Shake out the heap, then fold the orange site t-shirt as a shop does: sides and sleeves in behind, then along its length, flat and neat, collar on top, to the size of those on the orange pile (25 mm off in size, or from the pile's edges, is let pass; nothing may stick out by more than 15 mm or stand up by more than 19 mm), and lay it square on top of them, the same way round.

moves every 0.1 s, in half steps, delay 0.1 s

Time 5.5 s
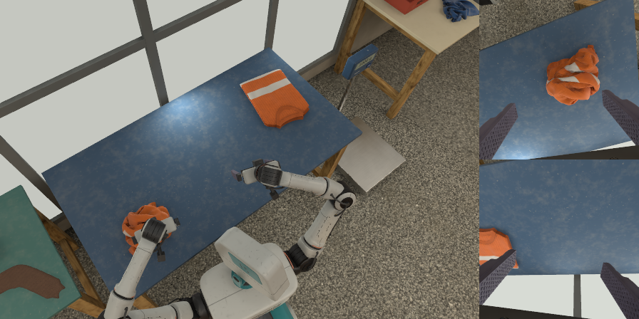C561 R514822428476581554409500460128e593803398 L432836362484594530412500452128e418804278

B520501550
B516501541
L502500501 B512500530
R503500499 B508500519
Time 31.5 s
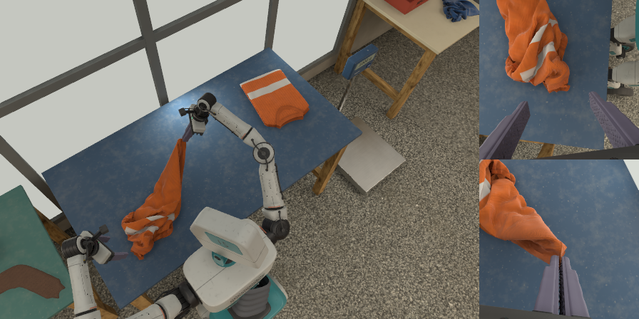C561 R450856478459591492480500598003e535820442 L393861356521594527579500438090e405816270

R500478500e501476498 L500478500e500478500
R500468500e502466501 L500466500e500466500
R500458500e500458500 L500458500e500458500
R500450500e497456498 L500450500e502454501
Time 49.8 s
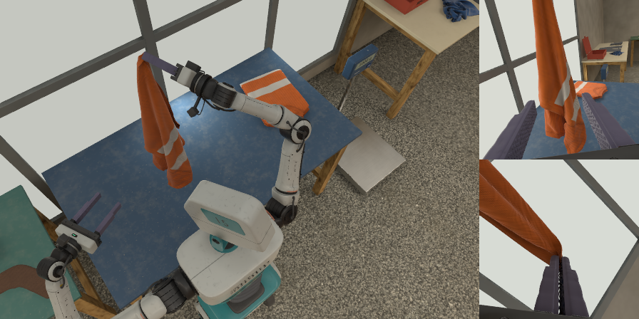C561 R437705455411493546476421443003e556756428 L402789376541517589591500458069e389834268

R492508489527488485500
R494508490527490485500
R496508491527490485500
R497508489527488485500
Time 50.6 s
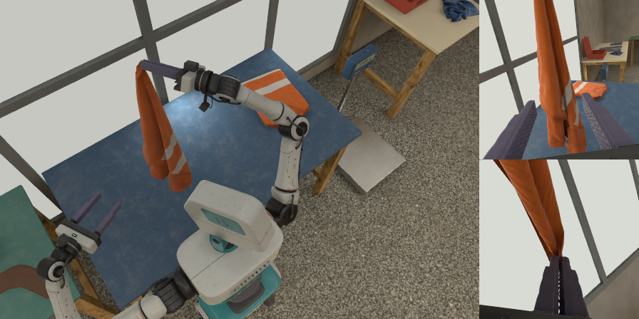C561 R435709450404500529474456414003e554761433 L402789376541517589591500458069e389834268

R497508489526490487500
R496508491523490488500
R498508492523490488500
R498508492521490487500
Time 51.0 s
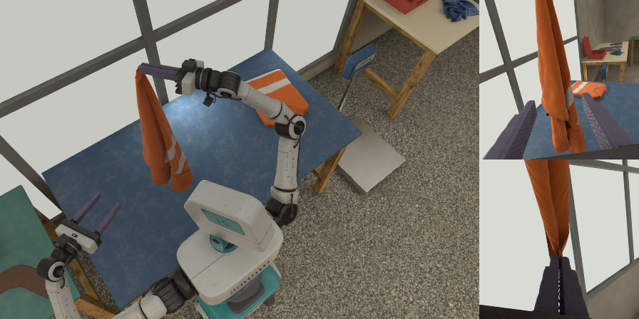C561 R434711448402505522478475406003e552762435 L402789376541517589591500458069e389834268

R497508494520492488500
R498508492519492490500
R498508492518492492500
R498506495517492491500
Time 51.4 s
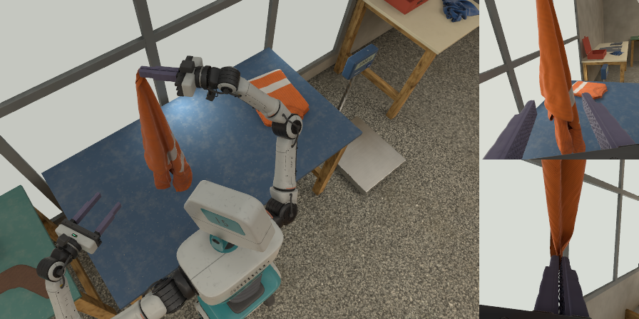C561 R434713446402510516483491402003e550762435 L402789376541517589591500458069e389834268

R497506496514494492500
R498504495513496493500
hold
R501498498503498499500
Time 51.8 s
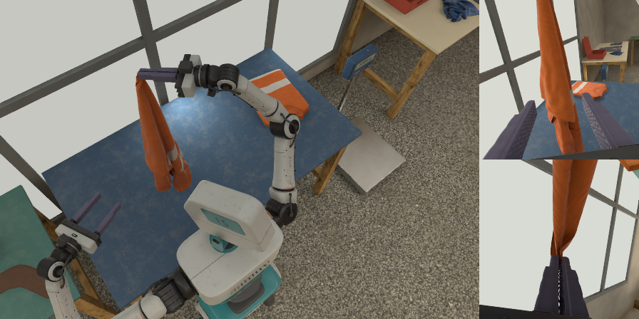C561 R433714446402514514485500401003e548762435 L402789376541517589591500458069e389834268

hold
hold
hold
R500560500e540524522
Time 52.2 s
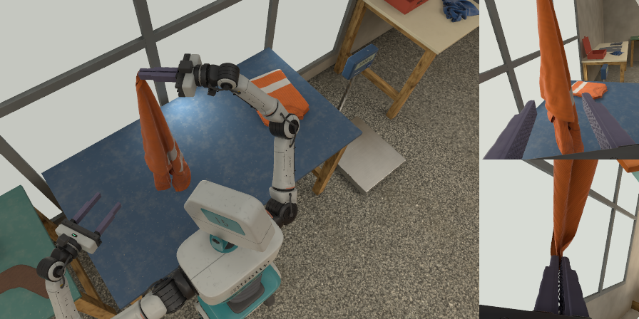C561 R433714446402514514486500401003e548762435 L402789376541517589591500458069e389834268

R500618500
R503598504
R502536501
R498492495
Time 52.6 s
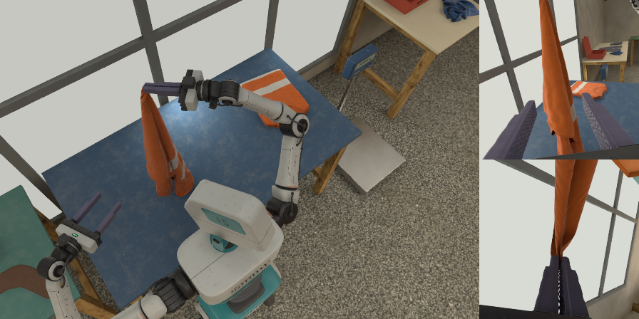C561 R434732446402514514486500401003e558770441 L402789376541517589591500458069e389834268

R498468495
R501458498
R502458501
R500458500
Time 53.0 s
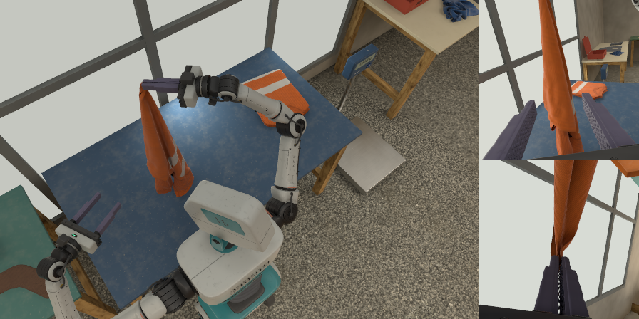C561 R433724446402515514486500401003e553767439 L402789376541517589591500458069e389834268

R500456500
R500458500
R500458500
R499456497
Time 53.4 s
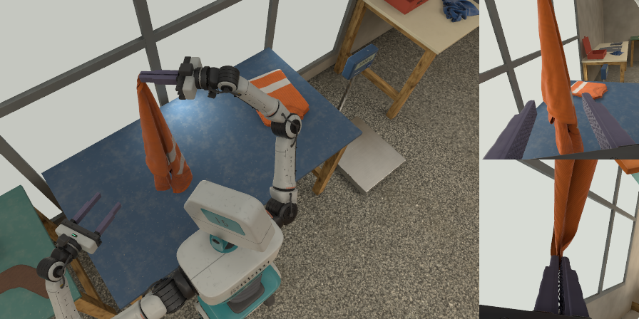C561 R433715446402515513486500401003e548762435 L402789376541517589591500458069e389834268

R499458497e449498492
R500474500e451512505
R498498508499502502500e479512509
R500540504e515532534
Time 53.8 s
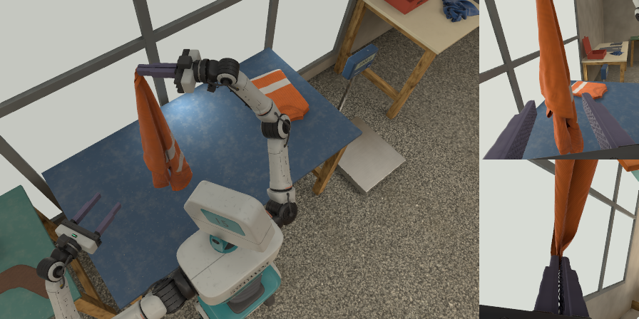C561 R433710446402514514486500401003e540763435 L402789376541517589591500458069e389834268

R503590499
R502620501
R500598500
R499546497
